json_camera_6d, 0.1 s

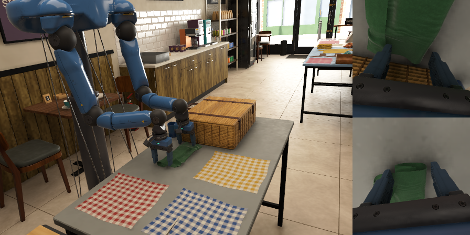R -64 208 1279, 7 93 35, -89 -10 45, 69. L 57 132 1449, 17 84 51, -89 -9 45, 69. Base. Camera 1451, -7 -94 -34
{"right": {"position": [-0.064, 0.208, 1.279], "rotation": [-0.455, 0.343, -0.822, -0.888, -0.098, 0.450], "gripper": 0.069}, "left": {"position": [0.057, 0.132, 1.449], "rotation": [-0.422, 0.529, -0.737, -0.890, -0.088, 0.447], "gripper": 0.069}, "base": [0.000, 0.000, 0.000]}

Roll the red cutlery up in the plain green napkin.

{"right": {"position": [-0.063, 0.214, 1.283], "rotation": [-0.455, 0.343, -0.822, -0.888, -0.097, 0.450], "gripper": 0.069}, "left": {"position": [0.058, 0.139, 1.451], "rotation": [-0.422, 0.528, -0.737, -0.890, -0.087, 0.447], "gripper": 0.069}, "base": [0.000, 0.000, 0.000]}
